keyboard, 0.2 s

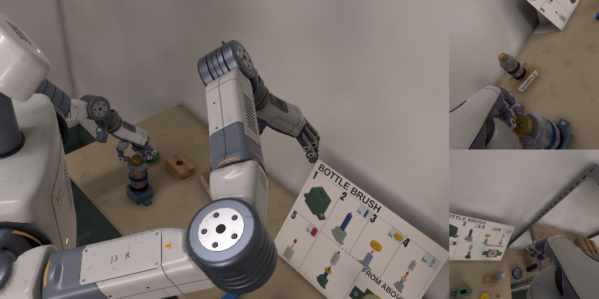R 119 704 822, 0 100 0, 99 0 12, 96, tips 15 -12 123, 21 106 124, 4 106 125, -13 107 122, -28 104 102. L -227 1170 1303, -1 100 0, -99 -1 -15, 19, tips 17 -23 107, 17 -70 108, 6 -44 74, -10 -40 65, -22 -40 58. Base. Camera 2116, 2 65 76, 100 -3 0

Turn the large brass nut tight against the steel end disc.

L> f1 q20
